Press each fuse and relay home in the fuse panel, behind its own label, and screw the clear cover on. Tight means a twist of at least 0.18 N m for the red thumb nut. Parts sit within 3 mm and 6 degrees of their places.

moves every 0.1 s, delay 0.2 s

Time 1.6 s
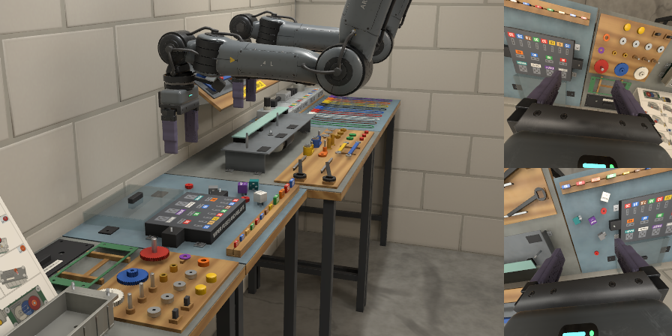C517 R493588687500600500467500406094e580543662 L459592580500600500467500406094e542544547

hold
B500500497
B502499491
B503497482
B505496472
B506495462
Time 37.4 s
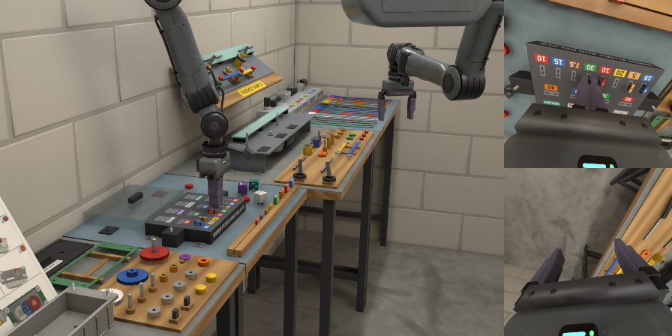C517 R620615758500600500402500480094e644570671 L474644628500600500467500406004e447505607

L500511500
L500516500
L500515500e502512506
hold
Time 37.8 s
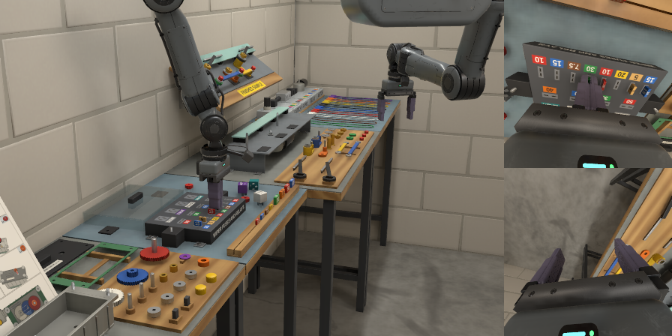C517 R619615758500600500402500480094e644570671 L474646628500600500467500406004e448507607

hold
hold
L500505500
L500500500
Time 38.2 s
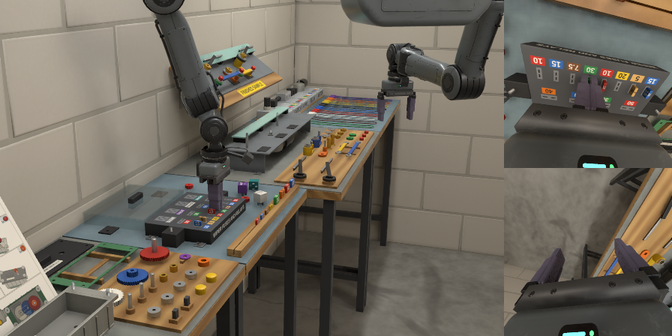C517 R619616757500600500402500480094e644570671 L474647628501600500467500406004e448508608

L500499500
L500498500
hold
hold
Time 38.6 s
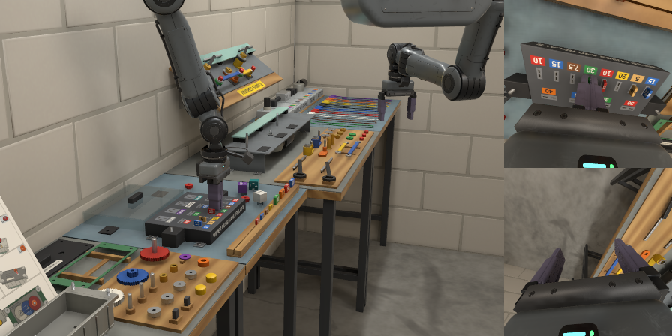C517 R620615758500600500402500480094e644570671 L474647628500600500467500406004e448508608

L500498500500500500513
hold
hold
hold
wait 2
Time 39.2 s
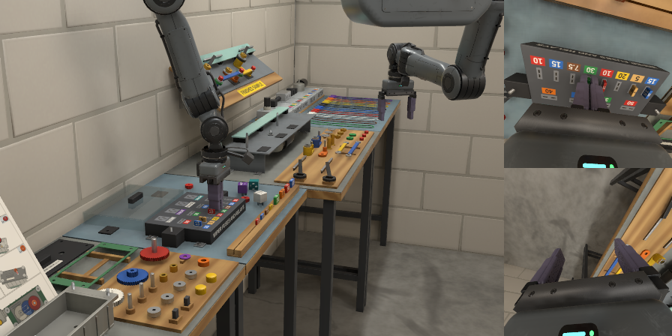C517 R620615758500600500402500480094e644570671 L474647628500600500467500406014e448508608

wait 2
L500493500
L502485499500503500500
L510487495500514500500
L521493489500526500500
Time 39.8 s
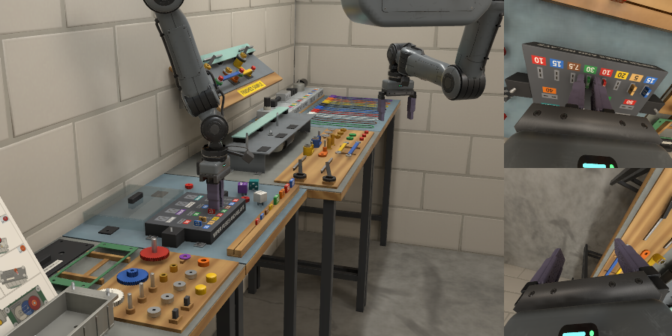C517 R620615758500600500402500480094e644570671 L474645628500600500467500406017e447506608

L533497483500539500500
L539499480500548500500
L540504480500551500500
L537508481500551500500
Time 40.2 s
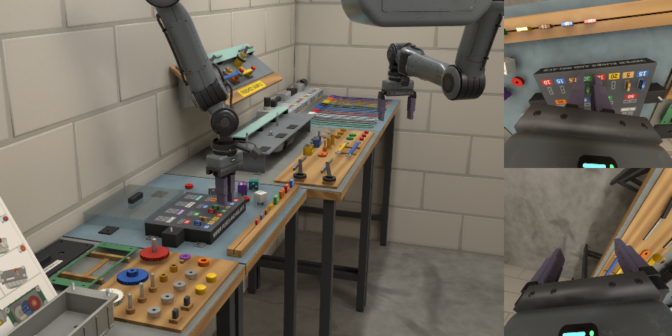C517 R620615758500600500402500480094e644570671 L482641623500600500434500425017e447504607

L529508485500550500500
L520506489500546500500
L511507494500537500500e503512505
L503508499500527500500
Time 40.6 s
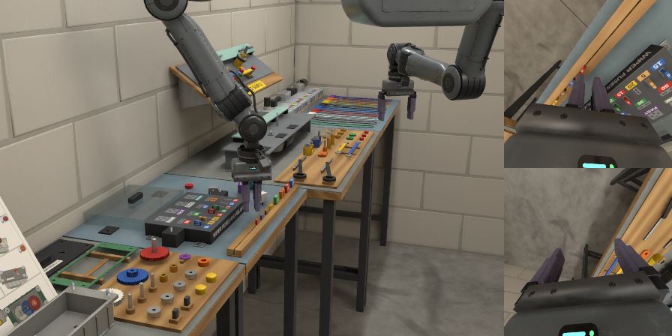C517 R620615758500600500402500480094e644570671 L498644615500600500400500492017e449513606

L500505501500514500500
L499501499500504499500
L500500500
L500500500500500500500
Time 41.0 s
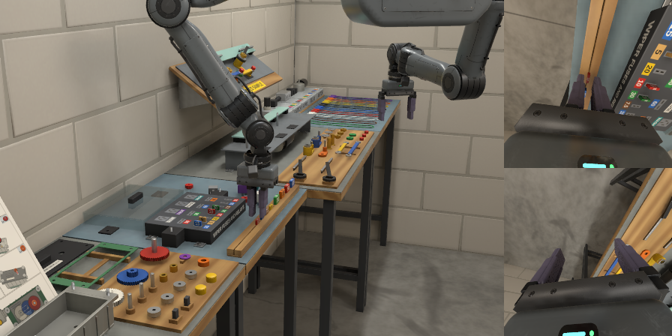C517 R620615758500600500402500480094e644570671 L501646614499600500406500534017e450517608

hold
L500500500
hold
hold
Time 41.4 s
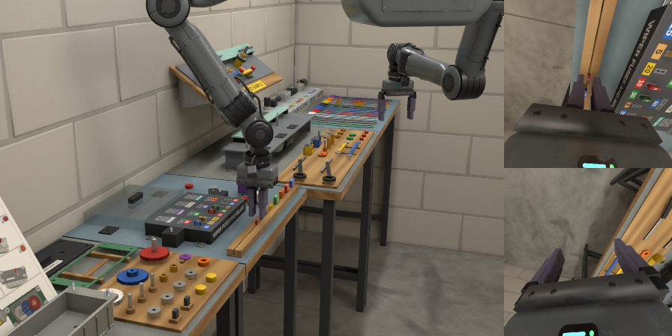C517 R620615758500600500402500480094e644570671 L501646614500600500406500534017e450516608

L500505500
L500510500
L500511500
L500509500
L500506500
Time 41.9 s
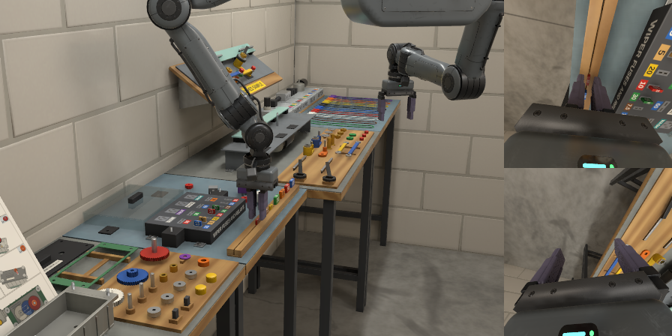C517 R620615758500600500402500480094e644570671 L501648614500600500406500534017e451518608

L500502500
hold
L500499500500500500483
L500500500
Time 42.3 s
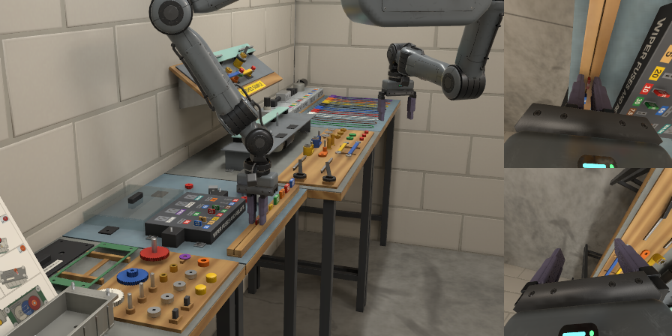C517 R620615758500600500402500480094e644570671 L501651614500600500406500534017e452520609

hold
hold
hold
hold
hold
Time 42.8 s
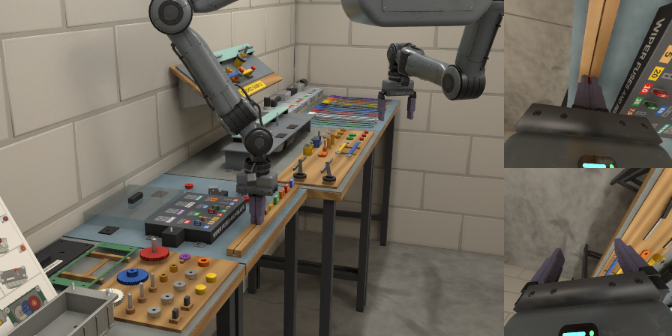C517 R620615758500600500402500480094e644570671 L501651614500600500406500534004e452520609

hold
L500486500
L499473502500498500500
L491477513500487500500
L484488528500473500500
L477494541500461500500
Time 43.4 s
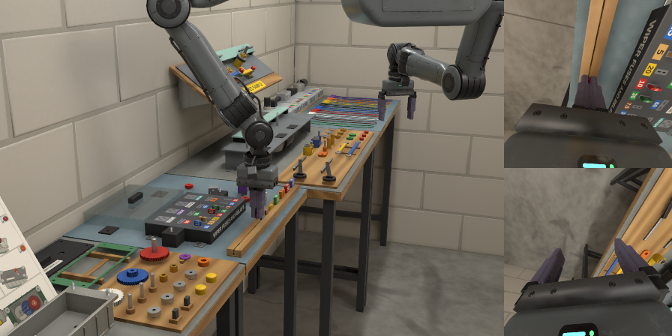C517 R620615758500600500402500480094e644570671 L501645614500600500406500533004e450515608

L472496548500453500500
L471498550499448500500
L473499547499448500500
L479499537500450500500
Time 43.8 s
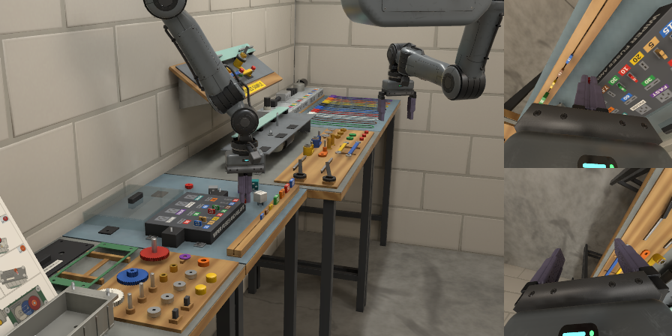C517 R620615758500600500402500480094e644570671 L491641630500600500402500478004e448510609

L485501526500453500500
L492506513500463500500e501506508
L498510504500474501500
L500507501500486501500
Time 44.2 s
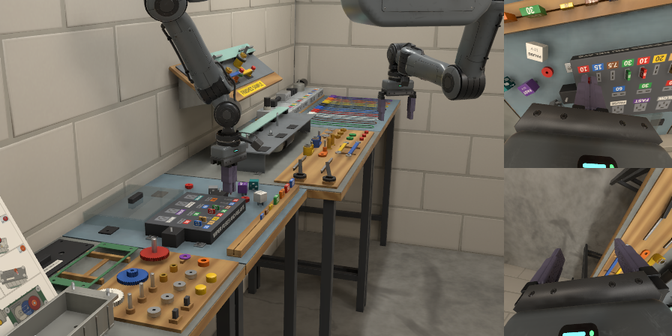C517 R620615758500600500402500480094e644570671 L481641647500600500445500417004e448511613

L501503499500495500500
hold
hold
hold
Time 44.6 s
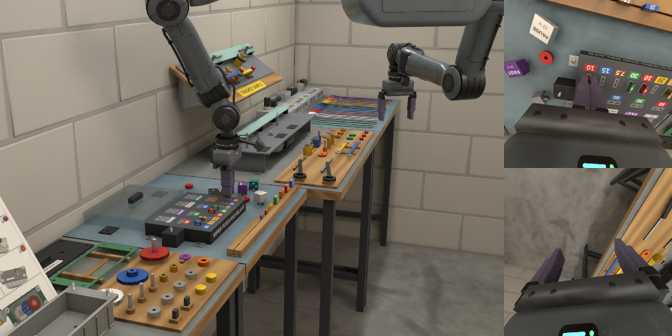C517 R620615758500600500402500480094e644570671 L481644648500600500467500406004e449514615

L500501500
L500503500
L500506500
L500508500
L500512500
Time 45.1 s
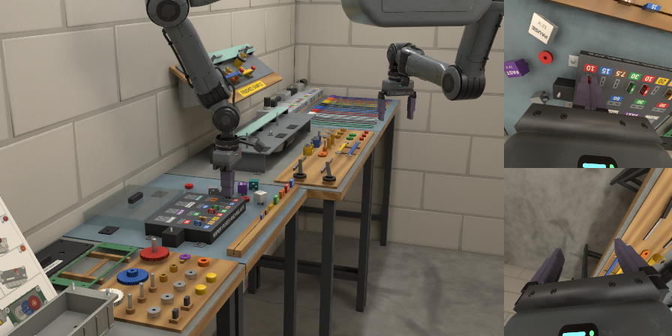C517 R620615758500600500402500480094e644570671 L481645648500600500467500406004e449514615

L500515500
L500513500
hold
L502501500500500500500
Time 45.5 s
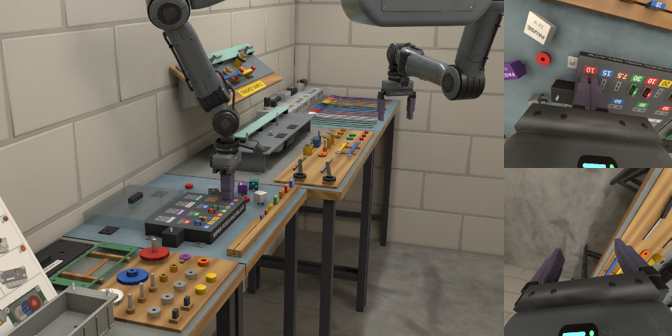C517 R619615758500600500402500480094e644570671 L481647648500600500467500406004e449516615

hold
hold
hold
hold
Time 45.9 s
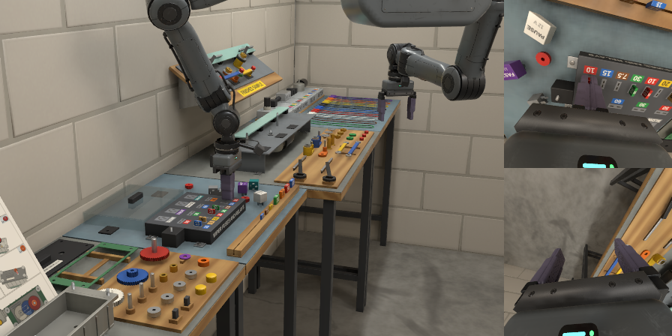C517 R620616757500600500402500480094e644570671 L481647648500600500467500406004e449516615

L501495501
L501489501
L501489501
hold
hold
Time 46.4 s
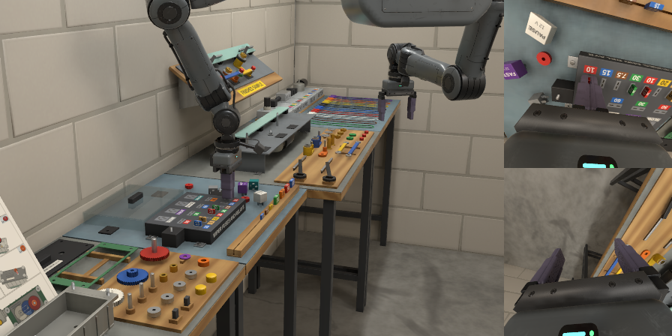C517 R620615757500600500402500480094e644570671 L481645648500600500467500406004e449515615

hold
L499500499500501500500
hold
hold
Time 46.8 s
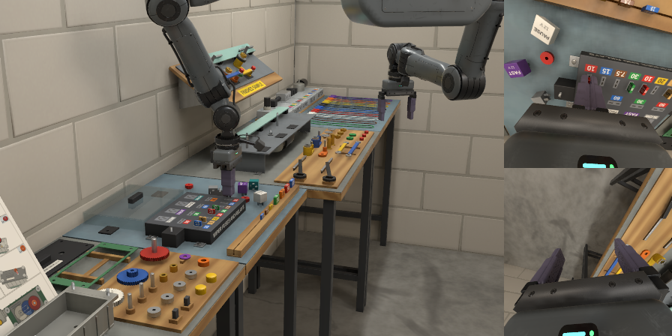C517 R620615758500600500402500480094e644570671 L481644648500600500467500406004e449514615

hold
L500502500
L500504500500499500500
L500506500
L500507500
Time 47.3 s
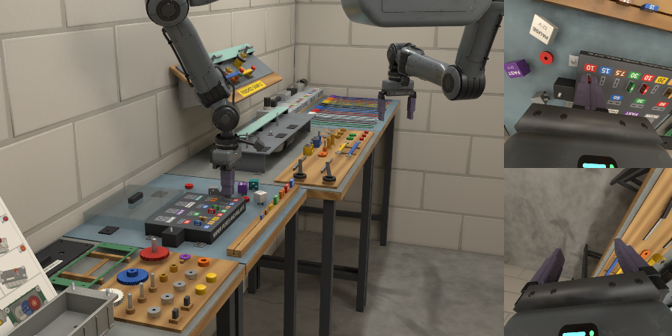C517 R620615758500600500402500480094e644570671 L481644648500600500466500406004e449514615

L500505500
hold
hold
L501503500
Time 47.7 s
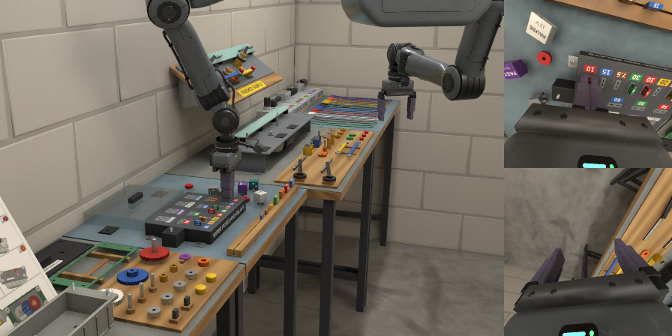C517 R620615758500600500402500480094e644570671 L481646648500600500467500406004e449515615

L501505500
L501510500
L500515500
L500512500
L500512500
hold
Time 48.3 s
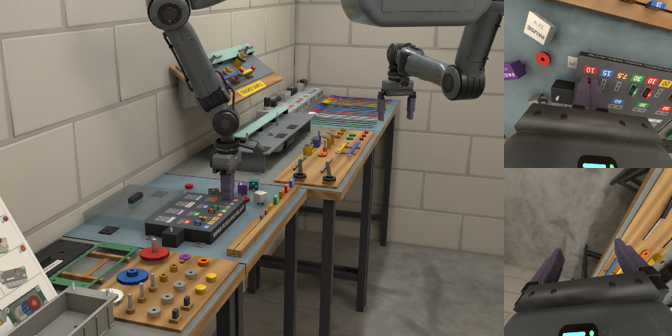C517 R619615758500600500402500480094e644570671 L481647648501600500467500406004e449516615

hold
L502501500
hold
hold
hold
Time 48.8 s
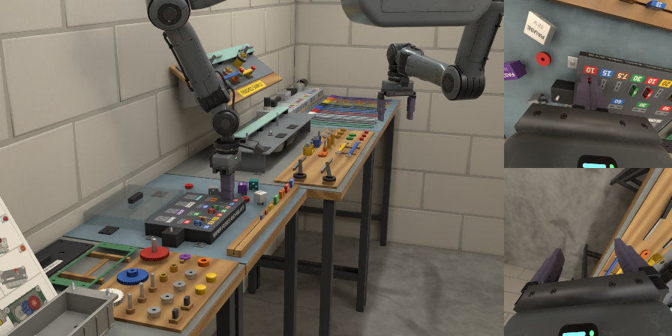C517 R620616758500600500402500480094e644570671 L481647648500600500467500406004e449516615

hold
L501495501
L501489501
L500489501
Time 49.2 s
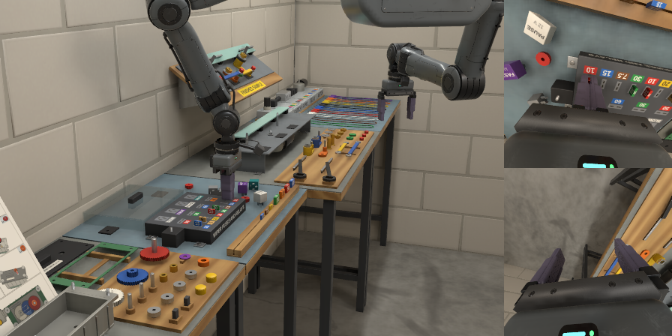C517 R620615758500600500402500480094e644570671 L481647648500600500467500406004e449516615

hold
hold
hold
R500501500
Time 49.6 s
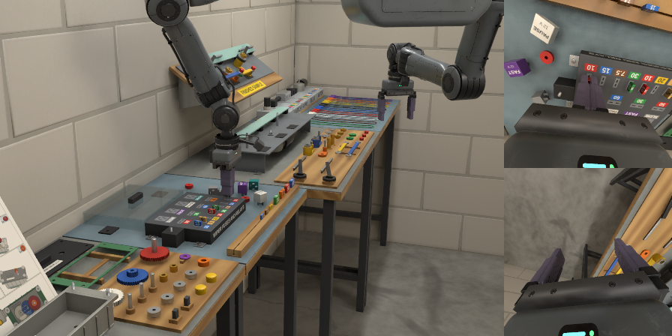C517 R620615758500600500402500480094e644570671 L481644648500600500467500406004e449514614

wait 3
L500502499
L500503499
L500505500
L500507500
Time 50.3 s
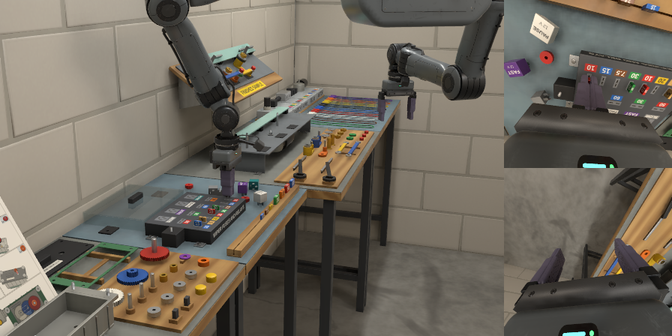C517 R620616758500600500402500480094e644570671 L481644648500600500467500406004e449514614

L500505500
hold
hold
hold
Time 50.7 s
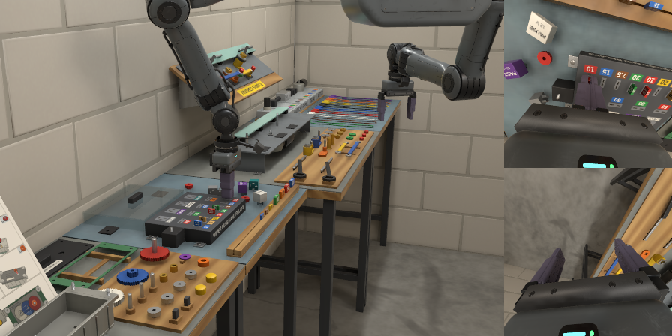C517 R620616758500600500402500480094e644570671 L481646648500600500467500406004e449515615

L500504500
L500510500
L500515500
L500513500
L500511500500500500500
hold
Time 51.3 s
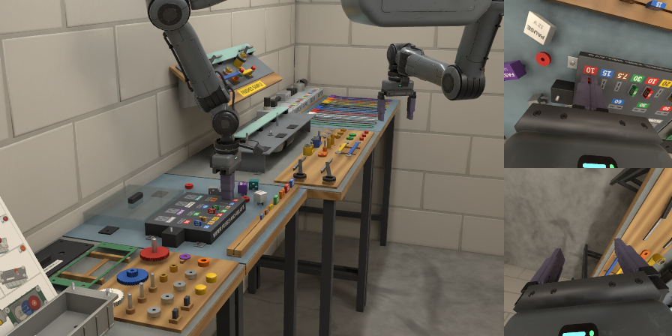C517 R620616758500600500402500480094e644570671 L481647648501600500467500406004e449516615

hold
L500505500
L500500500
L500499500
hold
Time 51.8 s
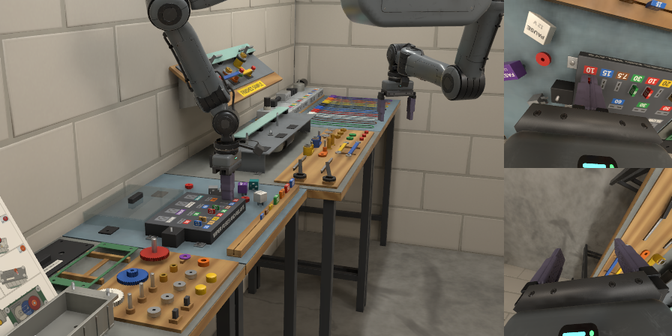C517 R620616758500600500402500480094e644570671 L481647648501600500467500406004e449516615

hold
hold
L500499500500500500513
hold
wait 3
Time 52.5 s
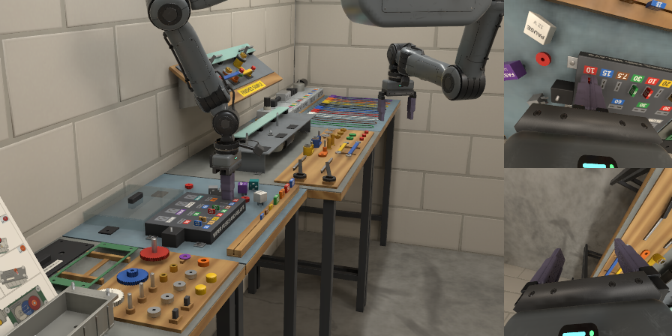C517 R620615758500600500402500480094e644570671 L481647648501600500467500406004e449516615

hold
hold
hold
L500492500
L501484499500502500500
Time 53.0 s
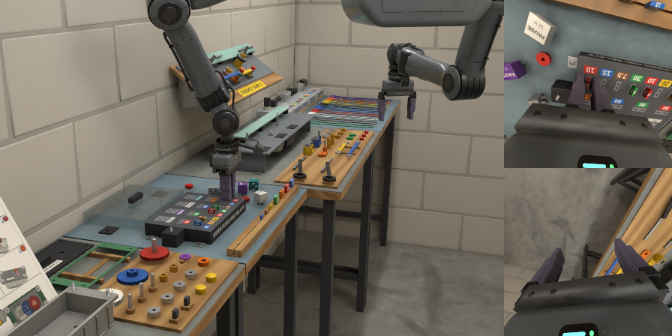C517 R620616758500600500402500480094e644570671 L481647648501600500467500406017e449516615

L508486490500514500500
L518493479500527500500
L528497469500539500500
L533498463500548500500
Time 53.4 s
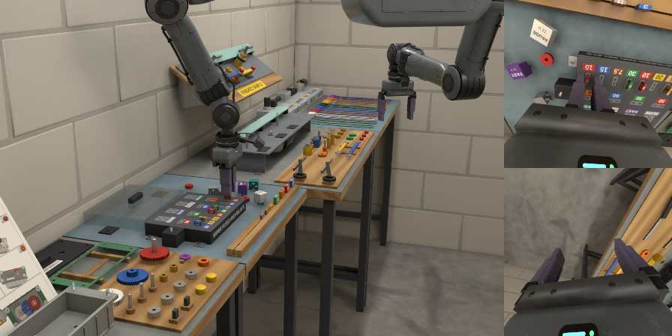C517 R620616758500600500402500480094e644570671 L482642646501600500458500409017e448512613

L534503463500551500500
L532508465500551500500
L525509472500550500500e504513501
L518507480500547500500
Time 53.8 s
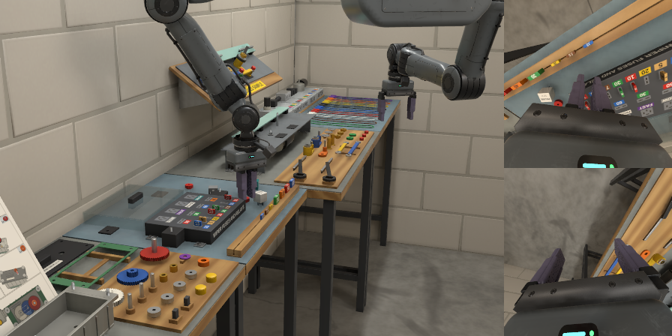C517 R620616758500600500402500480094e644570671 L496642631500600499410500456017e449513610

L508507491500537500500
L503508497500526499500
L500505500500514500500
L500502500500505500500
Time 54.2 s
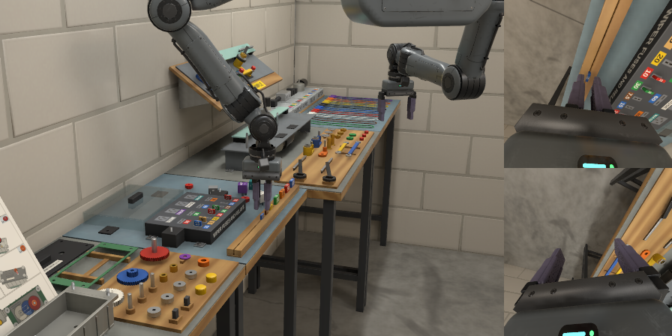C517 R620616758500600500402500480094e644570671 L504645622500600499402500522017e451518611

L500500500
hold
hold
hold
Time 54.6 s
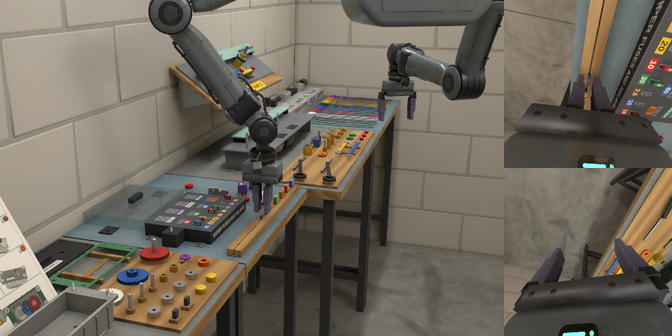C517 R620616758500600500402500480094e644570671 L504646622500600499406500535017e451519611

L500505501
L499510501500499500500
L500511500
L500509500
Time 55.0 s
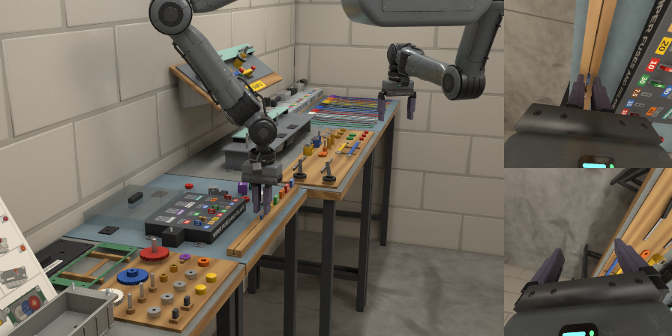C517 R620616758500600500402500480094e644570671 L504648622500600499406500534017e451520611

L500505500
L500502500
hold
L500500499500500500483
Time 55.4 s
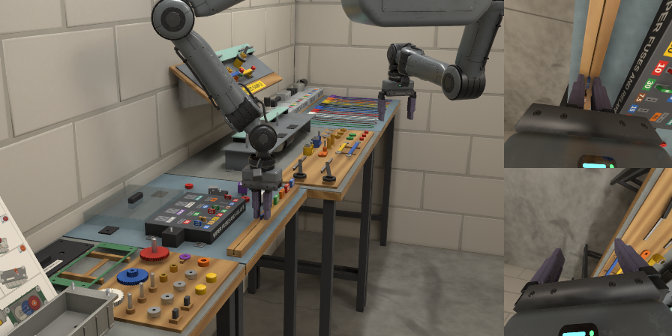C517 R620616758500600500402500480094e644570671 L504651623500600499406500534017e452523612

hold
hold
hold
hold
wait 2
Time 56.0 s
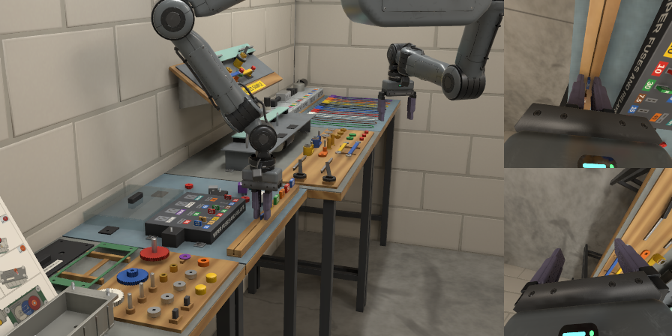C517 R620616758500600500402500480094e644570671 L504651622500600499406500534017e452523612

hold
hold
hold
L500486500
L498474502500498500500
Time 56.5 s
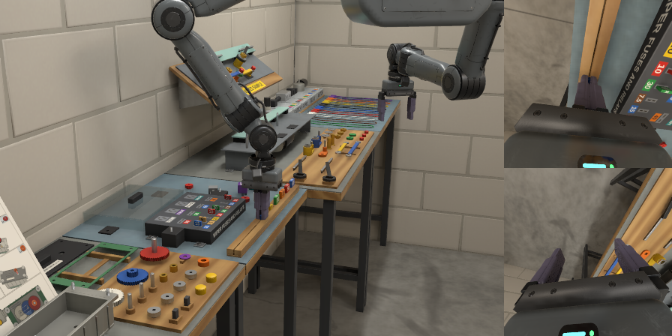C517 R620616758500600500402500480094e644570671 L504651622500600499406500534004e452523612

L489478508500487500500
L480488515500474500500
L471492522500461500500
L464493527500452500500
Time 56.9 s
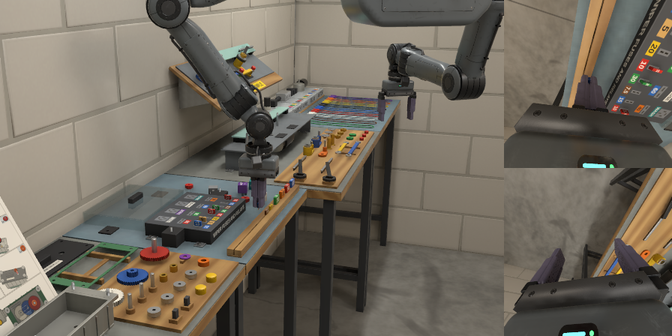C517 R620616758500600500402500480094e644570671 L501643625500600499402500520004e450516610

L463494528500449500500
L466495526500449500500
L473498521500450500500
L480503514500453500500
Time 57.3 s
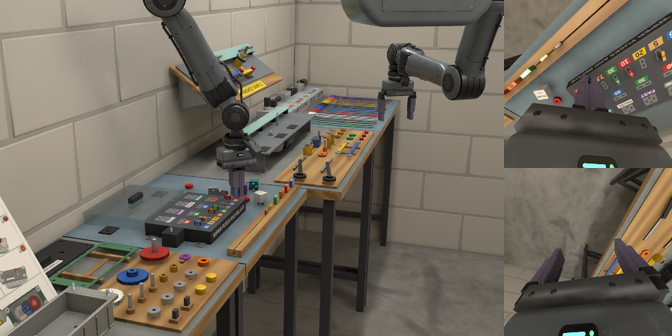C517 R620616758500600500402500480094e644570671 L486640636500600500413500450004e448509610

L490510507500463500500
L498514502500474500500e502511507
L501510500500486500500
hold
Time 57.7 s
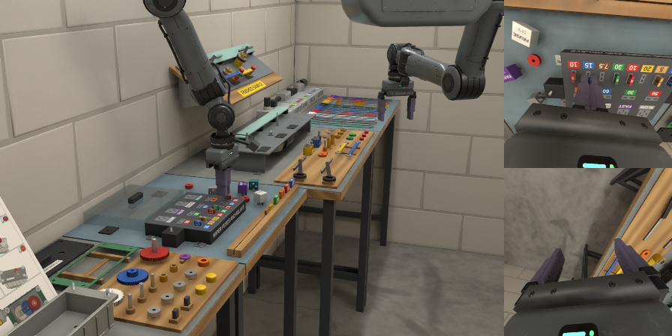C517 R620616758500600500402500480094e644570671 L478642641501600500459500409004e448509611

hold
L500500500500500500500
hold
hold
L500501500
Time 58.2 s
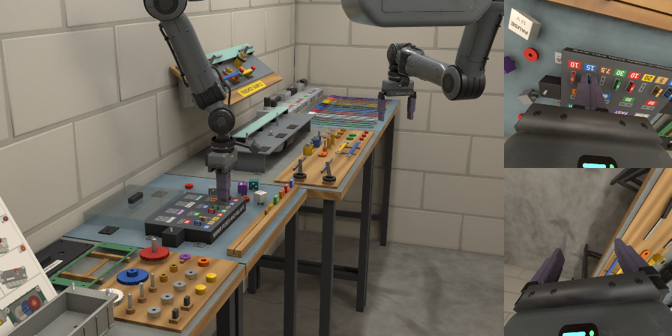C517 R620616758500600500402500480094e644570671 L478644641501600500467500406004e448510612

L501503500
L501506500
L500509500
L500512501
L500515501
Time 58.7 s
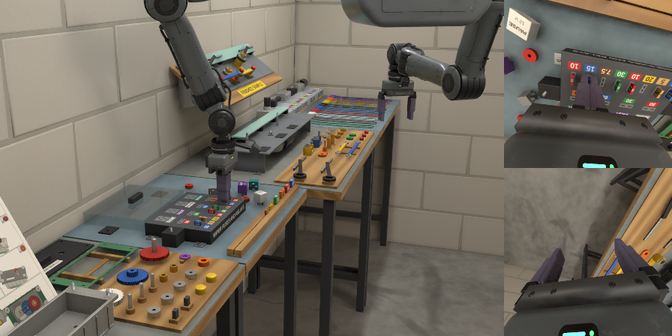C517 R620616758500600500402500480094e644570671 L479645641501600500467500406004e448511612

L500513500
L500512500
hold
hold
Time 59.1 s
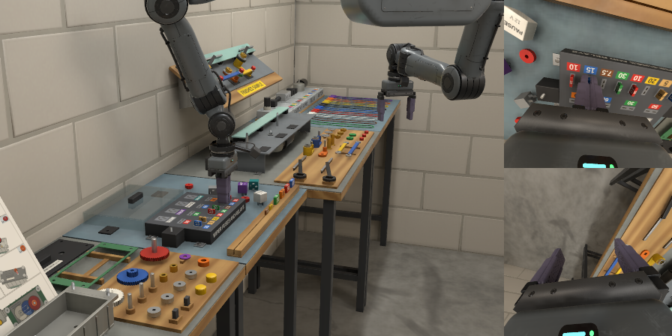C517 R619616758500600500402500480094e644570671 L478647641501600500467500406004e449513613

L500506501
L500500501
L500499501
hold
hold
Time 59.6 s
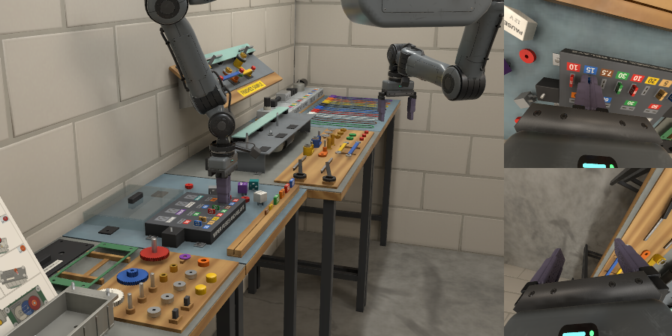C517 R620616757500600500402500480094e644570671 L478647641501600500467500406004e448513613

hold
L500499501500500500513
hold
hold
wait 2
